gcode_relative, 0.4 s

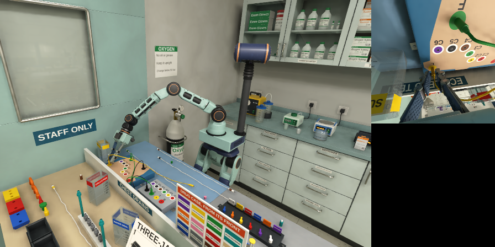R 692 -334 927, 64 10 -76, -20 98 -4, 19. Base. Camera 1200 776 1621, -68 -64 -36, -69 72 3

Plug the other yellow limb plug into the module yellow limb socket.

G91 G1 X-2.6 Y0.1 Z4.1
